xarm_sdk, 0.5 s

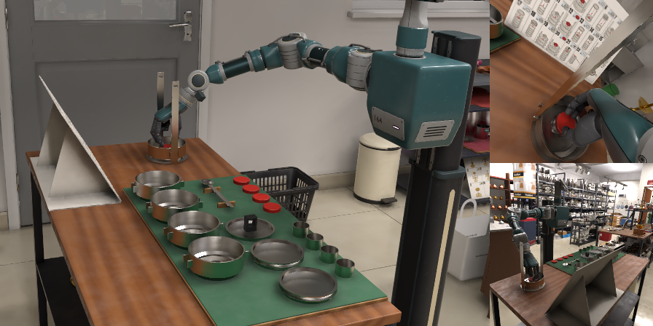R 481 -620 56, -1 2 -100, 99 -13 -1, 22, tips 15 28 124, 24 65 126, 6 65 126, -10 40 66, -22 39 59. Base. Camera 1129 1318 737, -41 -85 -34, -91 41 5
arm.set_servo_cartesian([480.9, -620.0, 56.0, -179.6, -0.8, 82.7])
arm.set_gripper_position(194)
arm.move_thumb(15.0, 28.5, 124.5)
arm.move_index(23.9, 65.3, 125.6)
arm.move_middle(5.9, 65.4, 125.6)
arm.move_ring(-9.9, 40.5, 65.6)
arm.move_little(-21.7, 38.7, 59.3)
base.move(0.0, 0.0, 0.0)

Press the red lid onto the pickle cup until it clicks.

arm.set_servo_cartesian([479.1, -617.7, 37.4, -179.5, -0.9, 82.7])
arm.set_gripper_position(196)
arm.move_thumb(14.7, 28.3, 124.6)
arm.move_index(24.0, 65.4, 125.7)
arm.move_middle(5.9, 65.7, 125.8)
arm.move_ring(-10.0, 40.6, 65.7)
arm.move_little(-21.5, 38.7, 59.1)
base.move(0.0, -0.1, 0.0)
